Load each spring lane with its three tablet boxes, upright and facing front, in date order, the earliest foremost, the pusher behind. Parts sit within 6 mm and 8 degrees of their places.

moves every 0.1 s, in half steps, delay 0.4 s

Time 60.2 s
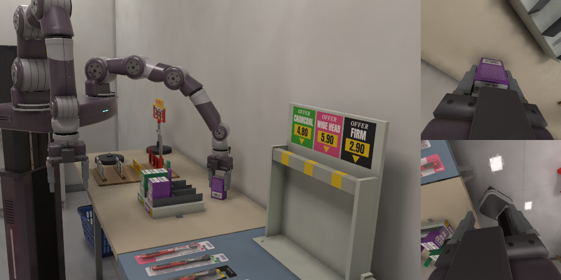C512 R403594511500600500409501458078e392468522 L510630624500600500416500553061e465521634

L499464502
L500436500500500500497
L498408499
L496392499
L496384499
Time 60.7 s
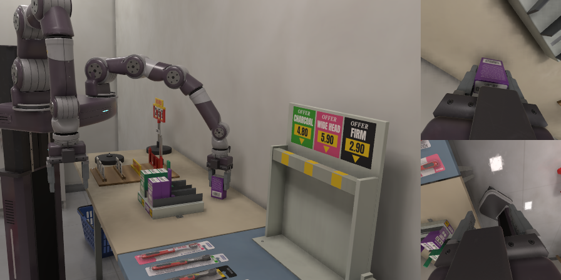C512 R403594511500600500409501458078e392469522 L510629624500600500416500553059e465520634

L484390492499492502500
L467396479499480502500
L447414464499460502500
L431438451499436502500
L421462443499416502500
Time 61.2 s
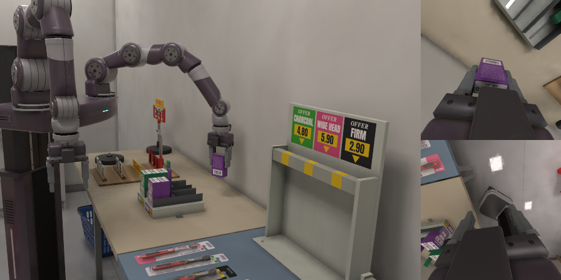C512 R403594511500600500409501458078e392469522 L510603624501600500415501553059e463499634

L419480443499408502500
L421490443499406502500
L421492443499406502500
L419494443497406501500
L418494444497406501500
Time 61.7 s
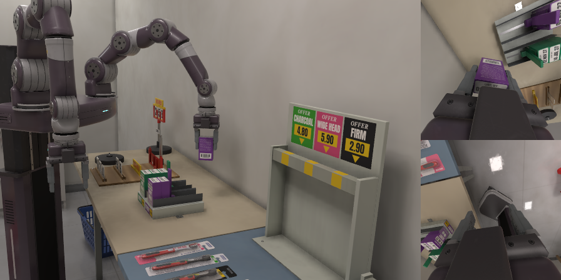C512 R403594511500600500409501458078e393469522 L492587611501600500400501494059e450475627

L418494444497406501500
L418494444499406502500
L419494443499406502500
L419494443497406501500
L419496443497408501500
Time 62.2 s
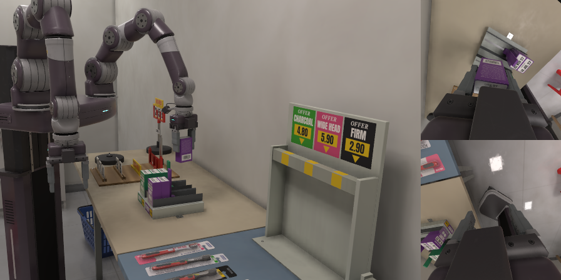C512 R403594511500600500409501458078e393469522 L473585598501600500432501427059e442470619

L415502441497410501500
L420516445497424501500
L431536456497446501500
L455556471499470502500
L483570487499486502500
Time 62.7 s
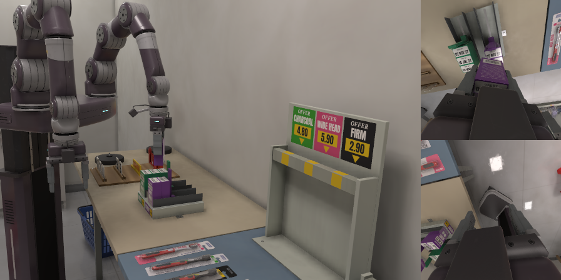C512 R403594511500600500409501458078e393469522 L450584581501600501517501402059e427466607

L503564503
L513542511
L513520511
hold
hold
